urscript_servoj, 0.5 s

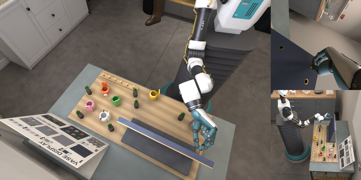R joints 30 -2 93 32 -51 -108, 693 -161 281, 94 -20 -28, 21 98 2, 0, tips 15 40 124, 24 57 126, 6 51 125, -10 43 56, -22 42 51. Torso joints 443. Base. Camera 856 -375 914, -49 -10 -86, -19 98 -1
servoj([0.5161, -0.0286, 1.6159, 0.5573, -0.8854, -1.8833])
rq_move(255)
set_thumb([0.015, 0.040, 0.124])
set_index([0.024, 0.057, 0.126])
set_middle([0.006, 0.051, 0.125])
set_ring([-0.010, 0.043, 0.056])
set_little([-0.022, 0.042, 0.051])
set_torso([0.443])
set_base([0.000, 0.000, 0.0000])

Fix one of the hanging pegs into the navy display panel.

servoj([0.5470, -0.0161, 1.5570, 0.5818, -0.8607, -1.9023])
set_thumb([0.017, 0.046, 0.123])
set_index([0.022, 0.049, 0.123])
set_middle([0.006, 0.052, 0.125])
set_little([-0.021, 0.042, 0.051])
